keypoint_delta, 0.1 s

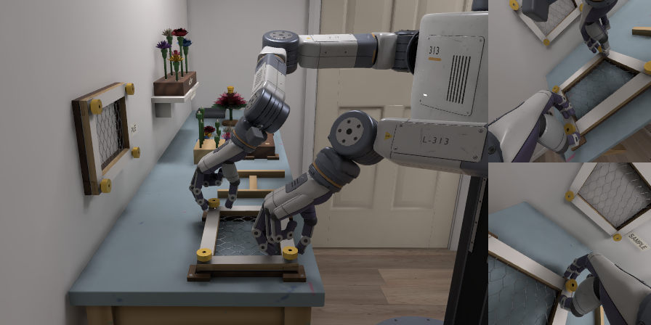R -60 354 787, 0 100 0, -100 0 8, 35, tips 15 22 124, 24 71 126, 6 73 125, -10 40 66, -21 40 59. L 69 353 605, 0 100 0, 100 0 -8, 34, tips 14 -23 124, 24 -71 125, 7 -71 125, -10 -40 66, -21 -39 59. Base. Camera 399, 0 32 95, 100 0 0

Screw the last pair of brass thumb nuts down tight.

R507500519496500503505500498t500499500i500500500m500499500l500500500 L495500482504501501495501497t500500500i500500500m500500500r500500500l500500500 B500500500
